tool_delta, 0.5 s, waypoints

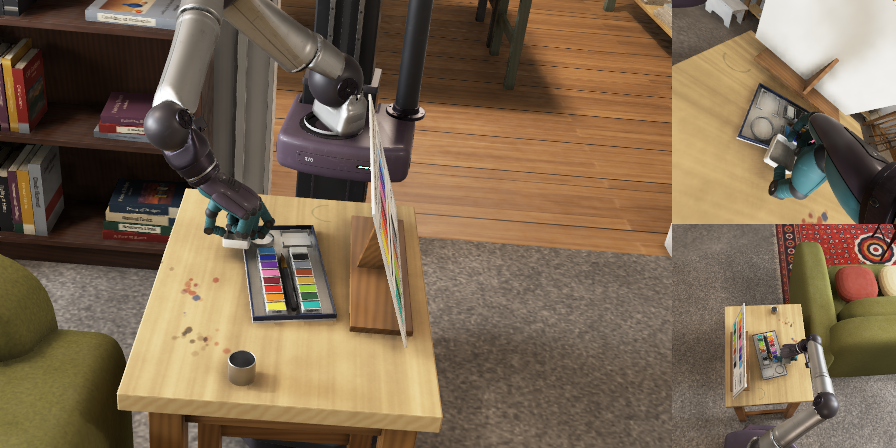R -102 789 1219, 0 100 0, 100 0 -6, 25, tips 17 19 107, 16 74 108, 6 44 66, -9 41 58, -21 40 53. Base. Camera 818, 4 52 85, 100 -9 0

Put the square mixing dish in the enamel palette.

R554593499499500475486t500508498i501492498m500501497r499502498l500502498 B500500500
